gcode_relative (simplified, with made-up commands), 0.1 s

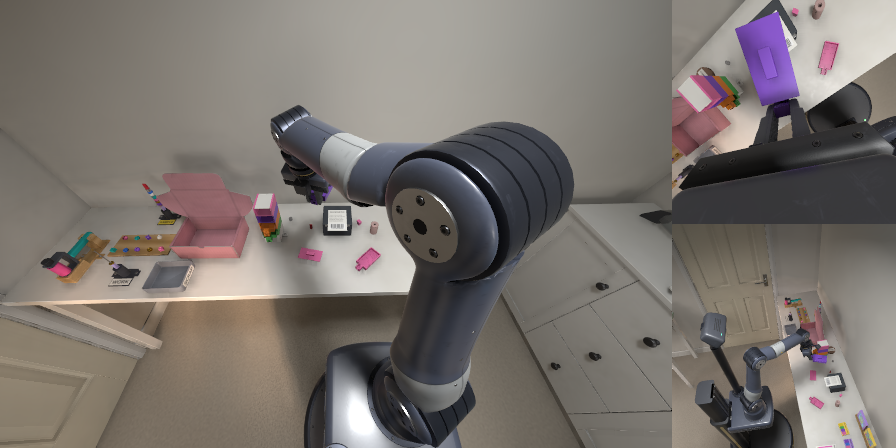R 475 213 338, 24 -8 -97, -32 -95 0, 19. Base. Head 0 49. Camera 19 154 752, 66 0 -75, 0 -100 0

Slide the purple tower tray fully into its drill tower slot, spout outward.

G91 G1 X-3.7 Y13.8 Z-14.9 A-0.2 B0.1 C-0.6 S0.0
